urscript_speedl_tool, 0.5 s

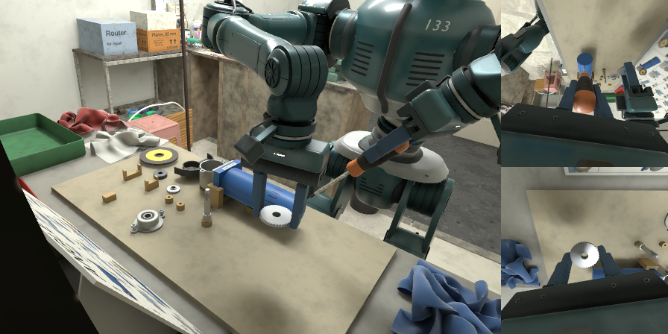R 61 298 416, -1 100 -1, -91 0 42, 49. L 211 209 462, -48 79 38, -76 -16 -63, 29. Base. Camera 438, 3 47 88, 100 -7 0

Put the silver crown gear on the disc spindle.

speedl(in_tool([-0.040, 0.008, -0.037, 0.00, -0.01, -1.37]), a=5) # right
rq_move(165) # right
speedl(in_tool([0.000, 0.000, 0.000, 0.00, 0.00, 0.00]), a=5) # left
rq_move(255) # left
set_base([0.000, 0.000, 0.000])
